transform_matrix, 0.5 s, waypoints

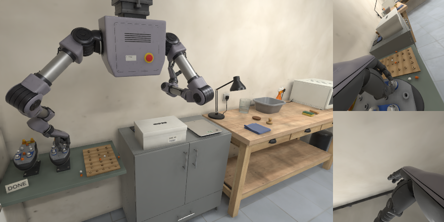R 236 -423 664, 2 -73 68, 82 40 41, 96, tips 15 -12 123, 26 105 124, 5 106 125, -16 106 122, -40 102 103. L 191 384 190, 1 1 -100, -39 92 1, 3, tips 15 -34 124, 21 -58 125, 5 -45 63, -12 -43 55, -28 -40 51. Base. Camera -971 302 813, 83 -43 -34, -45 -89 3
right matrix: 0.574 0.818 0.019 0.236 -0.551 0.404 -0.730 -0.423 -0.605 0.409 0.683 0.664; gripper: 0.096; thumb: 0.015 -0.012 0.123; index: 0.026 0.105 0.124; middle: 0.005 0.106 0.125; ring: -0.016 0.106 0.122; little: -0.040 0.102 0.103
left matrix: -0.921 -0.389 0.008 0.191 -0.388 0.921 0.009 0.384 -0.011 0.005 -1.000 0.190; gripper: 0.003; thumb: 0.015 -0.034 0.124; index: 0.021 -0.058 0.125; middle: 0.005 -0.045 0.063; ring: -0.012 -0.043 0.055; little: -0.028 -0.040 0.051
base: 0.000 0.000 0.000

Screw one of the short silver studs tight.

right matrix: 0.575 0.818 0.019 0.237 -0.552 0.404 -0.730 -0.423 -0.605 0.409 0.683 0.664
left matrix: -0.789 0.615 0.005 0.191 0.615 0.789 0.005 0.382 -0.001 0.007 -1.000 0.190; gripper: 0.000; thumb: 0.017 -0.047 0.119; index: 0.020 -0.046 0.120; middle: 0.005 -0.045 0.062
